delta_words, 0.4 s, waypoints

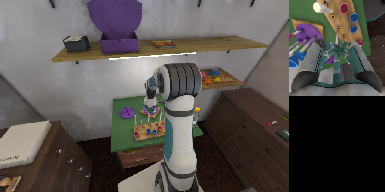R 45 661 582, 0 100 0, -95 0 -31, 9, tips 0 -15 143, 11 -4 142, 7 9 142, -7 9 142, -11 -4 142. Base. Camera 1669, 0 66 76, 100 0 0

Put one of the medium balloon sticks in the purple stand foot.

R left 1 down 5 away 1 open 16t500495503i509497504m505507504r495507504l491497504
